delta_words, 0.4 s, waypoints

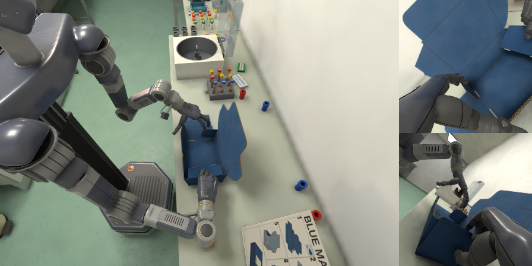R 14 779 309, 4 74 67, 5 -67 74, 24, tips 15 20 124, 15 74 125, 7 43 74, -10 40 66, -22 39 59. L -35 743 554, 5 100 -1, -99 5 12, 96, tips 81 28 94, 33 -106 122, 7 -120 121, -10 -41 66, -21 -39 60. Base. Camera 838, 0 82 57, 100 0 0

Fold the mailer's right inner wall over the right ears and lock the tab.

R right 0 close 1t500500500i500497500m499500500r500500500l500500500 L right 17 down 3 near 12 tipnear 5 cw 15 tipleft 1 close 1t501500500i500500501m500500500r500500500l500500500 B500500500
